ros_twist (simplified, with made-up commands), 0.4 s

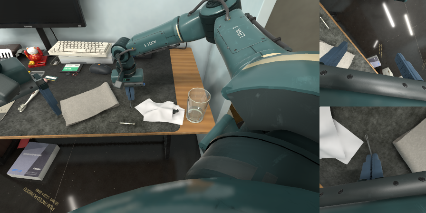R 516 -349 28, 1 0 -100, 68 73 0, 2. L 416 -25 241, 0 0 -100, 0 100 0, 110. Camera 84 -58 513, 47 -50 -73, -73 -68 0

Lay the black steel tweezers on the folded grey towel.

right_twist: {linear: {x: 0.067, y: 0.084, z: 0.105}, angular: {x: 0.00, y: -0.01, z: -0.25}}
right_gripper: {position: 0.000}
left_twist: {linear: {x: 0.000, y: 0.000, z: 0.000}, angular: {x: 0.00, y: 0.00, z: 0.00}}
left_gripper: {position: 0.110}
